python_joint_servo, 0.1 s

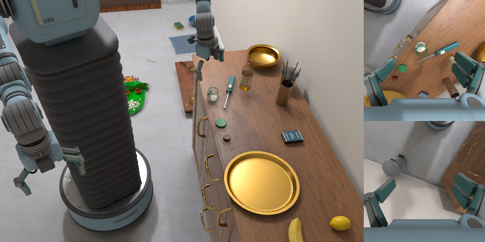R joints 70 0 46 0 -115 0, 552 -211 304, 0 0 -100, 0 100 0, 120. L joints -37 94 114 66 -60 55, 256 474 162, 1 17 -99, -35 93 15, 120. Torso joints 465. Camera 1111 -182 1022, -58 35 -74, 52 85 0
right.servo_j([1.214, 0.002, 0.798, 0.004, -2.012, 0.000])
right.gripper.move(0.120)
left.servo_j([-0.646, 1.637, 1.983, 1.160, -1.044, 0.954])
left.gripper.move(0.120)
torso.move(0.465)

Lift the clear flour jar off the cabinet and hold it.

right.servo_j([1.211, 0.002, 0.803, 0.003, -2.013, 0.000])
left.servo_j([-0.656, 1.410, 2.085, 0.782, -1.141, 1.285])
